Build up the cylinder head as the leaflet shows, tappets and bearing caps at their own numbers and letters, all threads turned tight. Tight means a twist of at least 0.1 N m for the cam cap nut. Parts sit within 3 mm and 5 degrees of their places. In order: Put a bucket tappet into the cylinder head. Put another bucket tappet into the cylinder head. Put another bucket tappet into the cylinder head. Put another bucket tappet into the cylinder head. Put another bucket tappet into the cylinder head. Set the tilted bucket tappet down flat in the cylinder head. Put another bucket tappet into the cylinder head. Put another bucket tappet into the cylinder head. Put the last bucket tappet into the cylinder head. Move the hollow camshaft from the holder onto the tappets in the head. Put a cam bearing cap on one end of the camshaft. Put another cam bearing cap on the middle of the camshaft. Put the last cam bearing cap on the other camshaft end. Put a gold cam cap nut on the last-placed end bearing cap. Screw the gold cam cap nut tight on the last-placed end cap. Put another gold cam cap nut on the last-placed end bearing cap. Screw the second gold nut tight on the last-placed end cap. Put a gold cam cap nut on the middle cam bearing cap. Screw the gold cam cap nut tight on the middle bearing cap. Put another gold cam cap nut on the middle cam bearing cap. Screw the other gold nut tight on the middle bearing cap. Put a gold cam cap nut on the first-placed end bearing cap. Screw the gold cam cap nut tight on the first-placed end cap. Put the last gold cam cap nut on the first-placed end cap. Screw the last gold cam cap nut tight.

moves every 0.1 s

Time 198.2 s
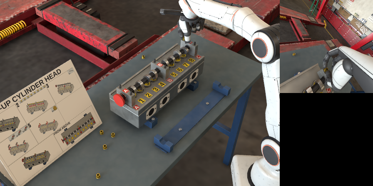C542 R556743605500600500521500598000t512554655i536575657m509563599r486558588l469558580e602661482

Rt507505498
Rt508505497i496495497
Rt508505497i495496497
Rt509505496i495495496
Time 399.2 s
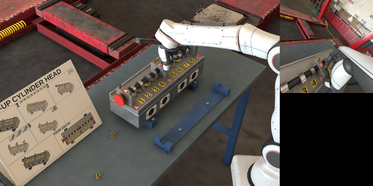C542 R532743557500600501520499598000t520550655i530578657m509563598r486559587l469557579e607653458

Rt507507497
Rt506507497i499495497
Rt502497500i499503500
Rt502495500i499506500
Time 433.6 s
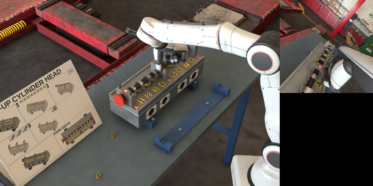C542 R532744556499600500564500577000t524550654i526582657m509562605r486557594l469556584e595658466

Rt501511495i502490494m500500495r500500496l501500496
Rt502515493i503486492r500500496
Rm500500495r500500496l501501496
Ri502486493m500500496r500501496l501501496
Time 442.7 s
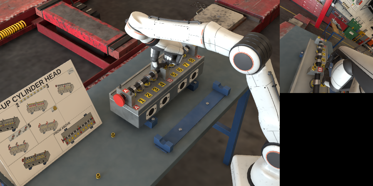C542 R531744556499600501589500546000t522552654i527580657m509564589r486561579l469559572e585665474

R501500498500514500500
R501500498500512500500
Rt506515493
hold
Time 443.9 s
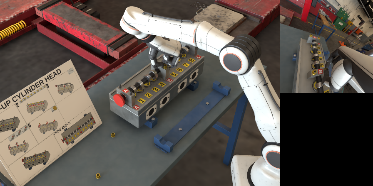C542 R531744556500600500598500520000t522551654i527580657m509564589r486561579l469559572e579670479

R501500498499506501500
R501500498499510501500
R501500497500507500500
hold
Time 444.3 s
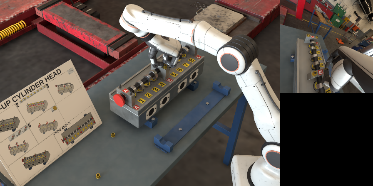C542 R531744557499600500599501512000t523551654i527580657m509564589r486561579l469559572e578671481

hold
Rt505512494i500489494
R502499497t502504498i500496498
Rt500499500i501500500
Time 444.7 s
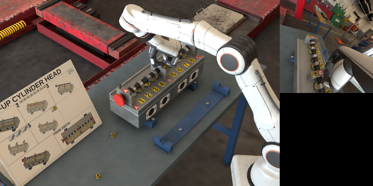C542 R531744557499600500599501511000t523551654i527580657m509564589r486561579l469559572e578671481

R501498495t500499500i501502500
R501494490t499498500i500503500
R502490483t500497500i500503500
R502490472500499500500t500495500i499506500m500499503r500499502l500499502
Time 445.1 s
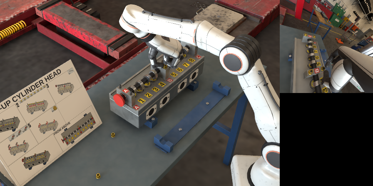C542 R531741551499600500599501511005t523548654i527584657m509564589r486561579l469559572e579669479

R501494462t500490500i498511499m500499508r500500505
R498498454500498500500t501492500i498509499m500497510r500499506l500499506
R495501450m500499510r500495506l501499504
R490503448499498500500i499501500m500500508r500496506l501498507
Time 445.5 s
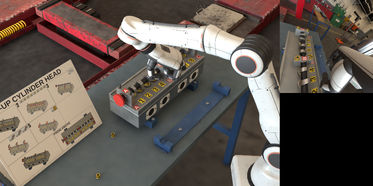C542 R530741531499600501599501514017t524539654i525594656m509561601r486557587l469557578e585663469

R486505450499498500500r500499507l501499506
R480507452499498499500l501499505
R474507455499498499500m500500501r500500503
R467508459499498500500r500500501
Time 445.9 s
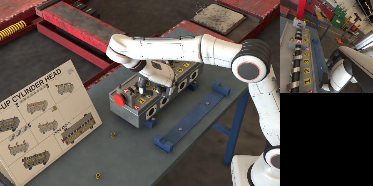C542 R519744511500600501599500517018t524539654i525594656m509562605r486557593l470555584e583662462

R463508464499498501500l500500501
R460510470499498501500
R457513474499498501500
R456518481499498501500
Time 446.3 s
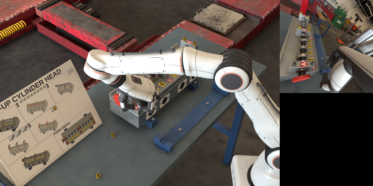C542 R504748500500600501598500520018t524539654i525594656m509562605r486557594l470555585e570669460

R456522485499498501500
R460528490
R464533492499499502500
R471537496
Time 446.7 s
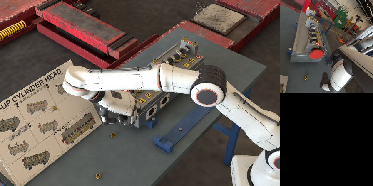C542 R486760495501600500598499521018t524539654i525594656m509562605r486557594l470555585e555683460

R477539498500498502500
R485540500
R491538500
R497532501
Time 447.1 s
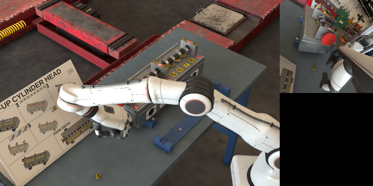C542 R479777494500600500597499523018t524539654i525594656m509562605r486557594l470555585e547694460

R499525501
R500513502
R501504502
R501499501
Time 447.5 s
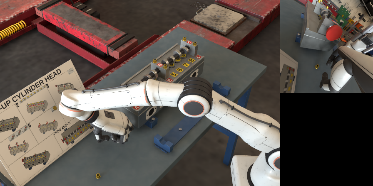C542 R479784494499600500597501523018t524539654i525594656m509562605r486557594l470555585e546695460

hold
hold
R500505507499500500500t500505500i500495500
R499510515
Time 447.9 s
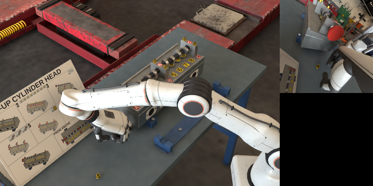C542 R479785495499600500597501523016t524540654i525592656m509562605r486557594l470555585e546696461

R499512519i500495500
R499510518500500500500t500502500i500495500
R500508514i500495500
R500506508t500502500i500495500
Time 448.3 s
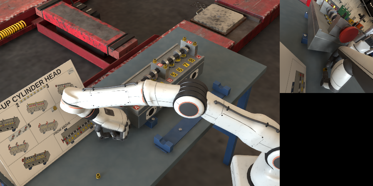C542 R478790502500600499597500523008t524545654i525586657m509562605r486557594l470555585e544701465

Rt500503500i501495500
Rt500504500i501495500
Rt500504500i500495500
R501500500t500499500i500499500
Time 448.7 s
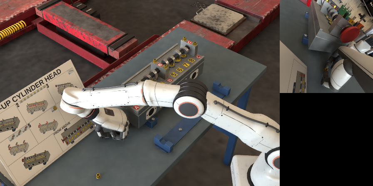C542 R478790503500600499597500523002t524548655i526581657m509561605r486557594l470555585e544702465

Rt500501499i500498499m500500499r500500499l501500499
Rt501504498i501496498m500500496r500500496l501500496
Rt501506497i501495497m500500495r500500496
Rt501505498m500500495r500500496l501501496
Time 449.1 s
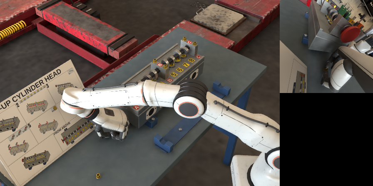C542 R478791503500600499597500523001t525548654i526580656m509562600r486557590l470556581e544702465

Rt501506499i501494498m500500495r500500496l501501496
Rt500506499m500500496r500500496
Rm500500496r500501496l500501497
R501497499m500500496r500501496l500501497
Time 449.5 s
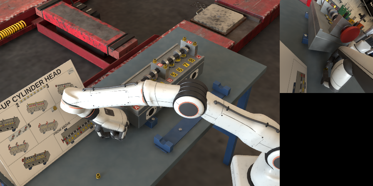C542 R478791503500600499597500523001t525549654i526580657m509562595r486558585l470557576e544702465

R501495497m500500496r499501496l500501497
R502491491t500506498i501493497m500501496r499501497l500501497
R504489485
R504485482m500502498r500502498l500501498
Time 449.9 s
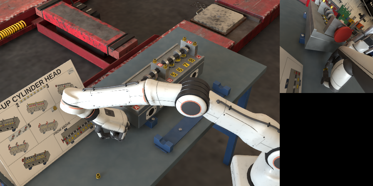C542 R478788499499600500597501523001t525549655i526579657m510563590r486558581l469558573e545698463

R504481483
R502475489
R500469494r499502499
R499460497
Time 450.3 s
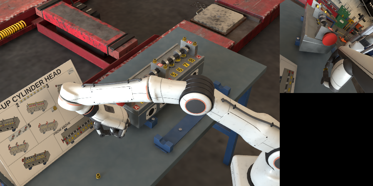C542 R479777494499600500597501523002t524549655i526579657m509564589r486560580l469559572e547694461

R499452498
R502449501500497499500
R504450504500495499500
R507454507500492500500
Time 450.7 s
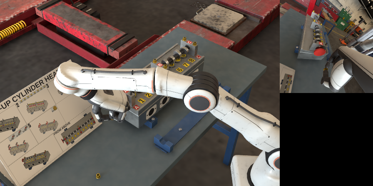C542 R479753495499600499596501528002t524549655i526579657m509564589r485561579l469559572e550690460

R509462510500488500500
R511468513500485499500
R513474515500483499500
R514480516501481499500
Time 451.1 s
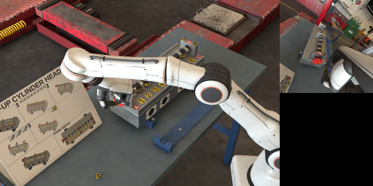C542 R484741500500600499587501550002t524549655i526579657m509564589r485561579l469559572e557680459

R514485515501481500500
R513490515501481500500
R512493515501481500500
R513495514500481500500
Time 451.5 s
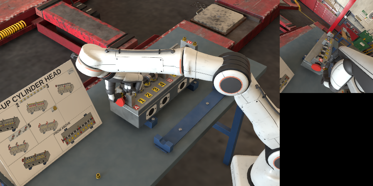C542 R489737507500600499569500573002t525549655i526579657m509564589r485561579l469559572e569670457

R513496514500481501500
R513496515501481501500
R513497514501482501500
R512499513501483500500
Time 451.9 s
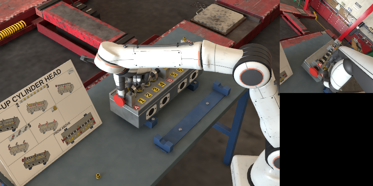C542 R494736513500600499546501589002t524549655i526579657m509564589r485561579l469559572e582661456

R510500511501485500500
R508503509500488500500
R506505506500492501500
R504504503
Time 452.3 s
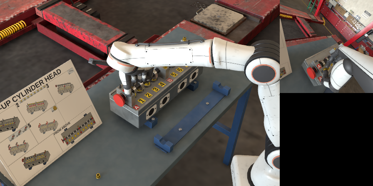C542 R497738517500600499531501595002t524549655i526579657m509564589r485561579l469559572e589658455

hold
hold
hold
R500500500
R500503500
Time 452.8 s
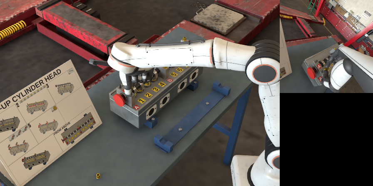C542 R497739517500600500531501595002t524549655i526579657m509564589r485561579l469559572e590658455

R500504500501499500500
R501503500
R501501500500500500500
R501502500
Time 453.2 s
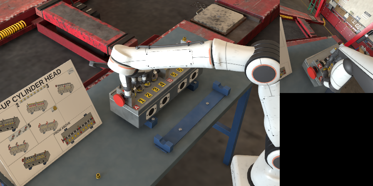C542 R497740517500600500531500595002t524549655i526579657m509564589r485561579l469559572e589658455

R501503500
R501504500
R502505500
R502507500
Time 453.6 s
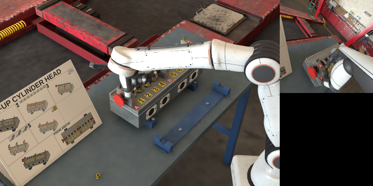C542 R497742517500600500531500595001t524549655i526579657m509564589r485561579l469559572e589658455

R501506500
hold
hold
hold
Rt501503499i501498499m500500502r500499501l500500501
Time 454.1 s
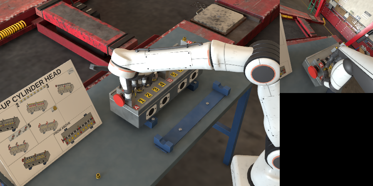C542 R497743517500600500531500595001t524549655i526579657m509564589r485561579l469559572e589658455

Rt500496500i501504500m500500503r500499503l500499502
Rt498495500m500499504r500499503l501499503
Rt494497500i505502500m500499503r500500503l501499503
Rt490502500i509498500m500500503r500500503
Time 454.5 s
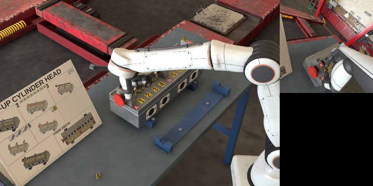C542 R497743517500600500531500595007t521545655i528583657m509563594r486560583l469558575e589658455

Rt489506500i511495500m500500503l501500502
Rt493507500i506495500r500500502
Rt499507499i501494499m500500502l501500502
Rt505507499i496493498r500499501
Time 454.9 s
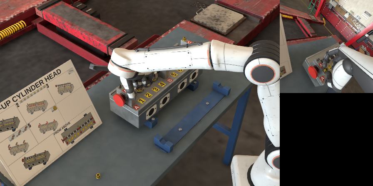C542 R497743517500600500531500595000t511552655i538576657m509563597r486560586l469558577e589658455

Rt507508498i495492497r500499501
Rt507505499i496495498m500500501
Ri496496497r500500501
Rt507504498i496496497
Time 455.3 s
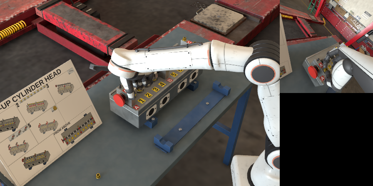C542 R497743517500600500531500595000t514553655i535575657m509563598r486559587l470558578e589658455

Rt508504497i496496497l500500501
R501499500t508504497i495496497m500500501
Rt509505497i495496497
Rt509506496i496495496
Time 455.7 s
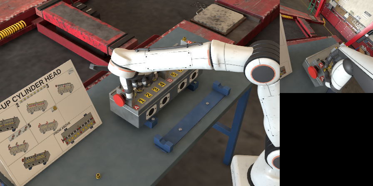C542 R497743517500600500531500595000t519550656i530577658m509563599r486559587l469558579e589658455

Rt508507496
Ri499494496
Rt502499499i499501499
Rt501496499i499504499
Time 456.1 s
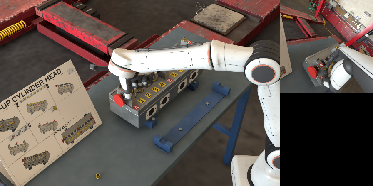C542 R497743517500600500531500595001t524549655i526579657m509563599r486559587l469558579e589658455

Rt500496500i499505500
Rt496497500i503503500
Rt491501500i508499500r500500501
Rt488505500i512495500
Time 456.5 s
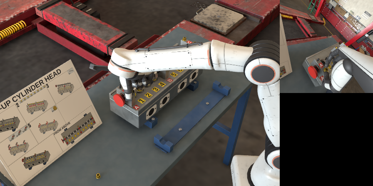C542 R497743517500600500531500595006t517546655i532582657m509563599r486559588l469558579e589658455

Rt489507500i509494500
Rt495507500i503494500
Rt502507499i497493498
Rt507508498i495492497
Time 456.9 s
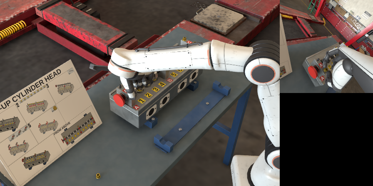C542 R497743517500600500531500595000t511554655i537575657m509563599r486559588l469558579e589658455

Rt508505499i496494498
Ri496495497
Rt507504498i496496497
Rt508503497i496496496
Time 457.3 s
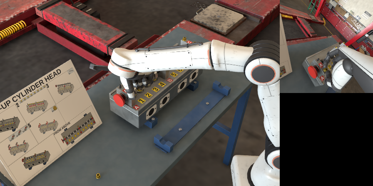C542 R497743517500600500531500595000t513553655i534575658m509563599r486559588l469558579e589658455

Rt509504497i495496496
Rt510504497
Rt510505497i496495496
Rt509506497i497494497
